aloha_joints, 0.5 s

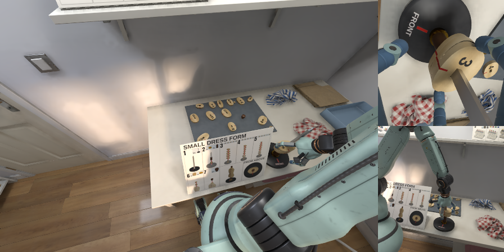R joints 70 21 130 52 28 -109, 182 -359 125, 29 -3 -96, 95 -12 29, 95, tips 0 -54 147, 51 26 147, -50 25 147. Torso joints 285. Base. Camera 42 194 725, 55 -13 -82, -22 -97 0
[1.225, 0.375, 2.262, 0.909, 0.494, -1.909, 0.67, 0.000, -0.054, 0.147, 0.051, 0.026, 0.147, -0.050, 0.025, 0.147, 0.285, 0.000, 0.000, 0.000]

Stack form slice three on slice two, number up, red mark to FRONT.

[1.224, 0.381, 2.264, 0.923, 0.487, -1.923, 0.81, 0.000, -0.066, 0.147, 0.057, 0.033, 0.147, -0.057, 0.033, 0.147, 0.285, 0.000, 0.000, 0.000]
